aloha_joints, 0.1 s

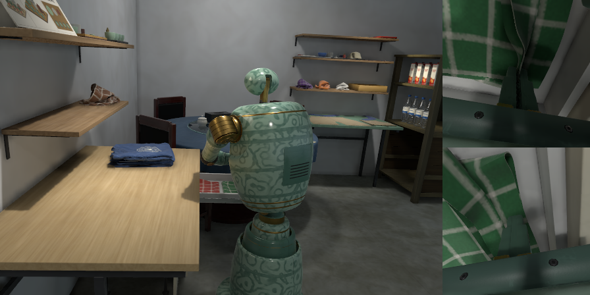R joints 62 49 -87 107 79 -84 -59, 422 -225 632, 1 2 -100, -56 -83 -2, 0. L joints 65 -13 -100 77 83 -99 92, 328 -139 640, 0 0 -100, -56 -83 0, 3. Torso joints 219. Base. Camera -1012 1104 1397, 77 -59 -26, -60 -80 5
[1.126, -0.224, -1.741, 1.341, 1.449, -1.730, 1.610, 0.03, 1.084, 0.849, -1.515, 1.860, 1.378, -1.465, -1.022, 0.00, 0.219, 0.000, 0.000, 0.000]

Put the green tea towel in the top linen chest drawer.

[1.125, -0.218, -1.744, 1.355, 1.449, -1.733, 1.621, 0.03, 1.083, 0.849, -1.515, 1.859, 1.376, -1.463, -1.023, 0.00, 0.219, 0.000, 0.000, 0.000]
